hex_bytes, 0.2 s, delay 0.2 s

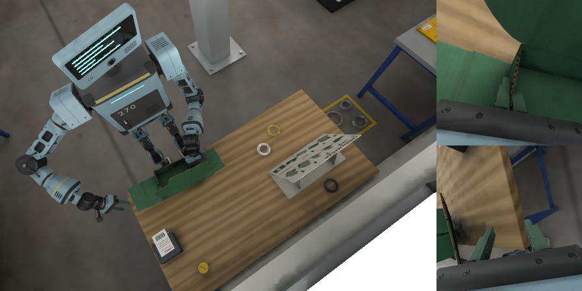R -624 1383 200, 63 78 -1, -71 57 -42, 56. L -215 1406 398, 13 75 -65, -81 -29 -50, 2. Base. Camera 1435, -7 93 37, 100 7 0

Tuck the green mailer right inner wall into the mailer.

7BD6E88A38008008007E2800800800800800800FFF800800800
